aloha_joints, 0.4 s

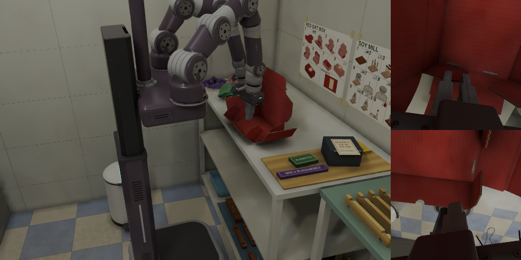R joints -27 51 2 114 18 15 -8, 373 -8 118, -5 6 -100, 30 -95 -7, 0. L joints 4 33 53 76 51 8 -144, 471 194 74, 22 -10 -97, -98 -2 -22, 15. Torso joints 826. Base. Camera -213 -1230 768, 24 85 -47, 96 -29 -3
[0.074, 0.578, 0.926, 1.330, 0.894, 0.147, -2.516, 0.16, -0.477, 0.890, 0.037, 1.992, 0.311, 0.254, -0.136, 0.00, 0.826, 0.000, 0.000, 0.000]

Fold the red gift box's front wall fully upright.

[0.073, 0.592, 0.922, 1.322, 0.893, 0.148, -2.514, 0.16, -0.433, 0.918, 0.058, 2.033, 0.236, 0.258, 0.184, 0.00, 0.826, 0.000, 0.000, 0.000]
